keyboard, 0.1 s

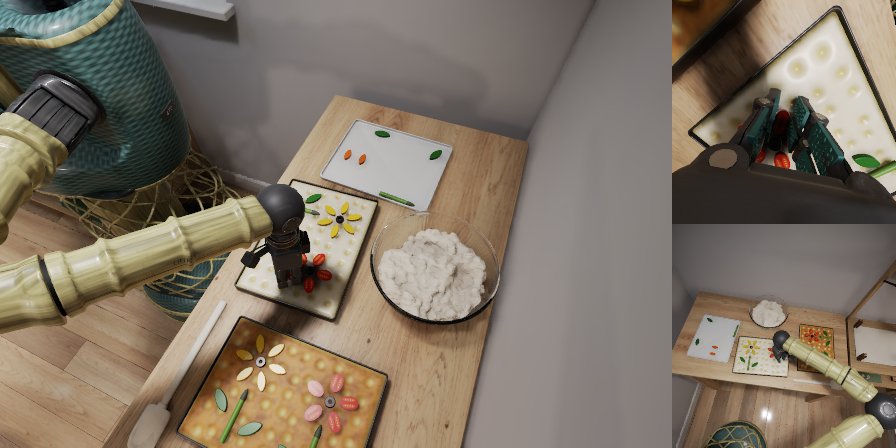R -134 757 381, -8 100 -3, -28 1 96, 21. Camera 802, -3 83 56, 100 4 0

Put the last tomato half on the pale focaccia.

> s1 z6
